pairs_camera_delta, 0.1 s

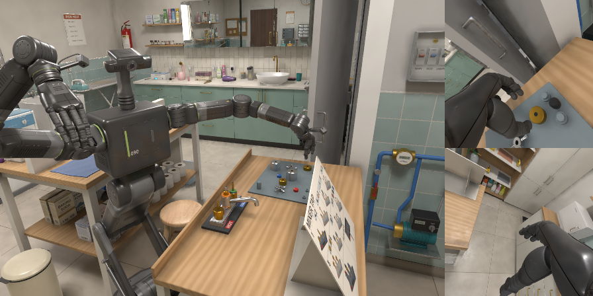R -356 -27 743, 4 93 37, 72 23 -65, 96, tips 15 -12 123, 21 106 124, 4 106 125, -13 107 122, -28 104 102. L 430 30 1512, 7 91 41, -53 38 -75, 50, tips 15 -14 125, 24 -79 126, 6 -80 126, -10 -40 66, -21 -39 60. Base. Camera 703, -4 -93 -37

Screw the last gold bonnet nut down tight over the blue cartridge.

R: position x=+0 y=+0 z=+0 | L: position x=+0 y=+6 z=+2 thumb thumb_x=+0 thumb_y=+0 thumb_z=+0 index index_x=+0 index_y=+0 index_z=+0 middle middle_x=+0 middle_y=+0 middle_z=+0 ring ring_x=+0 ring_y=-1 ring_z=+0 little little_x=+0 little_y=+0 little_z=+0 | base forward=+0 left=+0 turn_left=+0.0
